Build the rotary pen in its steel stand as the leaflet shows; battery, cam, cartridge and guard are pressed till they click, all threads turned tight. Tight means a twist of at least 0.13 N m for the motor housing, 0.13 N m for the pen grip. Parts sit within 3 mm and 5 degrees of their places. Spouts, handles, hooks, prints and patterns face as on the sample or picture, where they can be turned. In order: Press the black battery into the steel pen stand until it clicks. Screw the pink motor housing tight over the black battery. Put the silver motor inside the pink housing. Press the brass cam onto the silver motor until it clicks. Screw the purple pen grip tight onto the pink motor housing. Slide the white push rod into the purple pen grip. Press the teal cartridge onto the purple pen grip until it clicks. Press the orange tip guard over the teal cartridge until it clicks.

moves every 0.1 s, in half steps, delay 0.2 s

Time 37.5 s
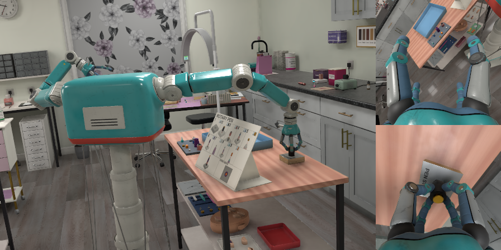C513 R616653728500600500598500481024t500481621i518500622m500518622r481500622e560558708 L378561830576565492501486401126t500573623i573500623m500427623r427500623e295576806

R495498501
R496500500
R496498500
R496498502
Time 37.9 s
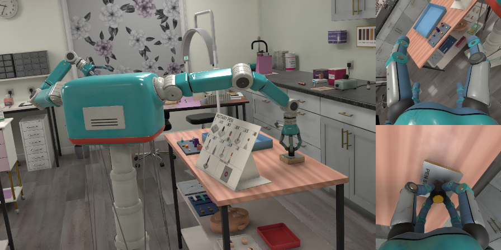C513 R616653728501600500598499481024t500481621i518500622m500518622r481500622e560558708 L378561830576565492501486401126t500573623i573500623m500427623r427500623e295576806

R495500504
R496502502
R497504501
R500504500
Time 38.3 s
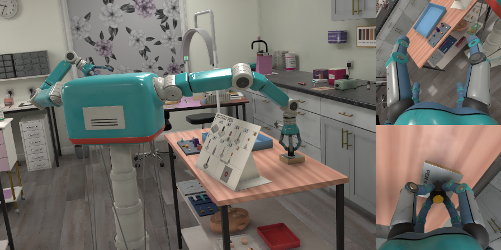C513 R615653728500600500598500481024t500481621i518500622m500518622r481500622e560558708 L378561830576565492501486401126t500573623i573500623m500427623r427500623e295576806

hold
R502502501
R503500502
R503502502
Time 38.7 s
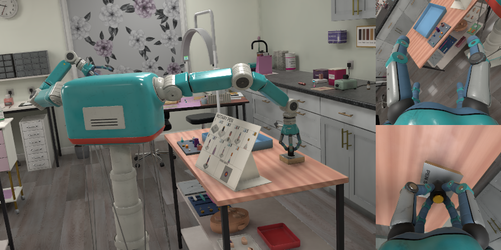C513 R616653728500600500598500481024t500481621i518500622m500518622r481500622e560558708 L378561830576565492501486401126t500573623i573500623m500427623r427500623e295576806

R506500501
R507498500
hold
R503496495
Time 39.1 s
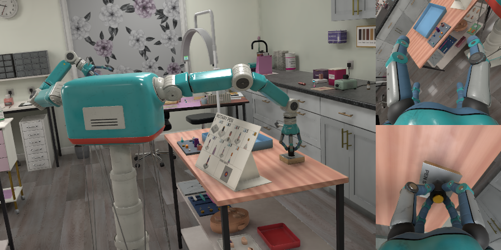C513 R616653729500600500598500481024t500481621i518500622m500518622r481500622e560559708 L378561830576565492501486401126t500573623i573500623m500427623r427500623e295576806

R501498494
R499500495
R497502498
R499504497
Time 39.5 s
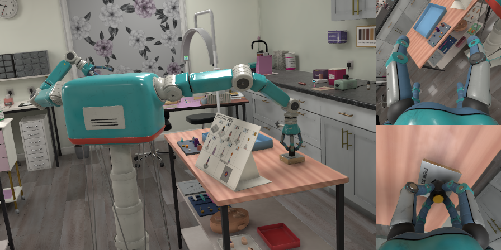C513 R617653728500600500598500481024t500481621i518500622m500518622r481500622e560559708 L378561830576565492501486401126t500573623i573500623m500427623r427500623e295576806

R498504499t500527482i462501468r539501466
hold
hold
R499502497
R498502496
